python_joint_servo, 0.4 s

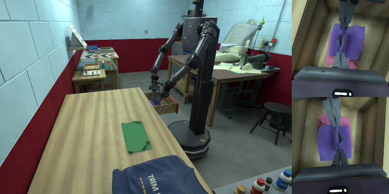R joints 30 28 -78 66 -27 -15 -4, 424 -67 750, 19 40 -90, 95 17 27, 3. L joints 41 25 -108 73 -6 -28 38, 400 31 749, 35 -29 -89, -92 -25 -28, 3. Torso joints 909. Base. Camera 944 1379 1463, -26 -87 -42, -96 29 0
right.servo_j([0.521, 0.493, -1.363, 1.153, -0.466, -0.254, -0.066])
right.gripper.move(0.003)
left.servo_j([0.718, 0.428, -1.891, 1.282, -0.109, -0.488, 0.658])
left.gripper.move(0.003)
torso.move(0.909)
base.move(0.000, 0.000, 0.000)

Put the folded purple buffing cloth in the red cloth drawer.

right.servo_j([0.522, 0.492, -1.364, 1.155, -0.476, -0.266, -0.060])
right.gripper.move(0.000)
left.servo_j([0.713, 0.428, -1.889, 1.279, -0.111, -0.486, 0.661])
left.gripper.move(0.000)
